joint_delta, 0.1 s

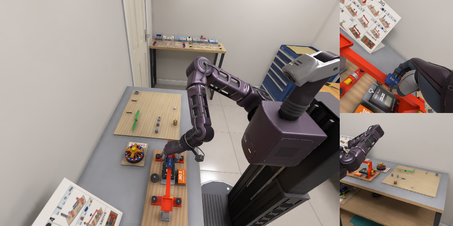R joints 117 8 -116 120 63 -72 122, 442 71 1027, 6 7 -100, 100 -1 6, 19, tips 13 25 105, 20 57 105, 5 57 106, -9 36 47, -18 35 43. Torso joints 683. Base. Camera 444 426 1614, 2 -75 -66, -100 -7 4

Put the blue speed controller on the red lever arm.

R500500500500500500501485t500506499i500496499m500496499r500499500l500500500
